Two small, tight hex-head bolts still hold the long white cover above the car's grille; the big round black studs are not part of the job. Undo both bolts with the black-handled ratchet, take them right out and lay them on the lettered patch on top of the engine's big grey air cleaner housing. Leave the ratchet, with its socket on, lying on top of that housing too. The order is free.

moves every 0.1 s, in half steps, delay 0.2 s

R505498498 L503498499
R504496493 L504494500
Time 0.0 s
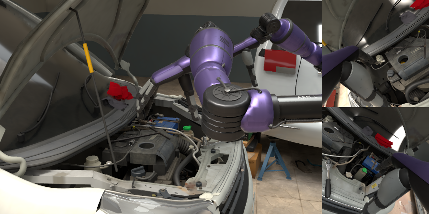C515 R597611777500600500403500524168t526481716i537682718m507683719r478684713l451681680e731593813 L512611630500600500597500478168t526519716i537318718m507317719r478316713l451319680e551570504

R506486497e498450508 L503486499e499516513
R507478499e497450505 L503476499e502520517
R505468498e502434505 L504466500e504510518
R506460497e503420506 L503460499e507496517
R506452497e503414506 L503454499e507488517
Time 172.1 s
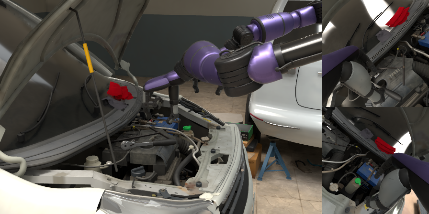C515 R563626790494600501401494512055t526526718i526638719m511577630r483570615l463568604e719523815 L502629677490599505591511460054t526475718i527367718m510424630r483430616l463431604e564552533

L534494384493494492500e497498418
L534492388493494492500e501496419
L533492386e505494421
L533492386492496493500e507492421
L533494390493494492500e509490425
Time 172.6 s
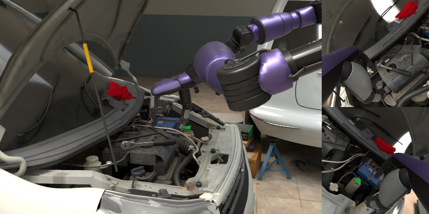C515 R563626790494600500401494512055t526526718i526638719m511577630r483570615l463568604e719523815 L511626646490599506593511465054t526474717i526363719m511424630r483430616l463431604e564553503

R503498499 L531494398493494492500e512490432
L525492409492496493500e511488442
L523494421494496494500e510488453
L521496436494496494500
L516496450
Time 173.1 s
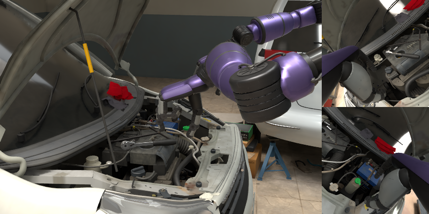C515 R563626790494600501401494512055t526526718i526638719m511577630r483570615l463568604e719523815 L519624618491600504595510469054t526474717i526363719m511424630r483430616l463431604e569551479

L509498471495498497500
hold
L503500499
hold
hold
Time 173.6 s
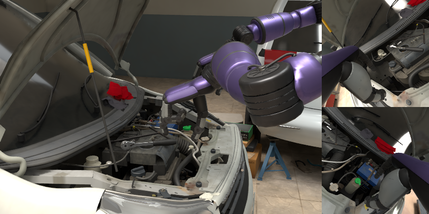C515 R563625789494600501401494512055t526526718i526638719m511577630r483570615l463568604e719523815 L522623609492600503595508471054t526474717i526363719m511424630r483430616l463431604e571551473

hold
hold
hold
hold
hold
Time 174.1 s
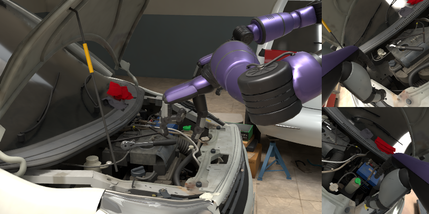C515 R563626790494600501401494513055t526526718i526638719m511577630r483570615l463568604e719523815 L522623609493600502595507471054t526474717i526363719m511424630r483430616l463431604e570550474

hold
hold
hold
hold
hold
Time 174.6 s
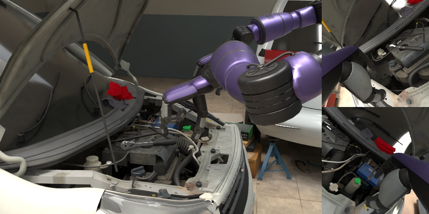C515 R563626790494600501401494513055t526526718i526638719m511577630r483570615l463568604e719523815 L522623609493600502595507471054t526474717i526363719m511424630r483430616l463431604e570550474

done
